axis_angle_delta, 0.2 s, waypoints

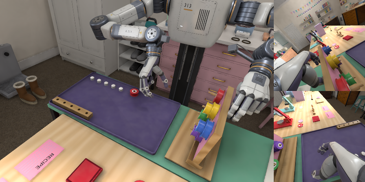R 504 -30 98, 10 62 -78, 78 -53 -33, 62, tips 15 8 124, 24 85 125, 6 86 125, -10 40 66, -21 39 59. L 587 237 162, 28 -16 -95, -96 4 -29, 46, tips 15 -16 124, 24 -77 125, 7 -77 125, -10 -40 66, -21 -39 59. Base. Camera 1086 122 535, -73 -31 -60, -43 90 6

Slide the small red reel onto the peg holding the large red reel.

right position: -0.9 -3.0 0.0; rotation: -0.98 0.19 -0.05 10.1; gripper: 6.2; thumb: 0.0 0.0 0.0; index: 0.0 0.0 0.0; middle: 0.0 0.1 0.0; ring: 0.0 0.0 0.0; little: 0.0 0.0 0.0
left position: 0.0 0.0 0.0; rotation: 0.60 -0.11 -0.79 0.1; gripper: 4.6; thumb: 0.0 0.1 0.0; index: 0.0 0.1 0.0; middle: 0.0 0.0 0.0; ring: 0.0 0.0 0.0; little: 0.0 0.0 -0.1
base: 0.0 0.0 0.0
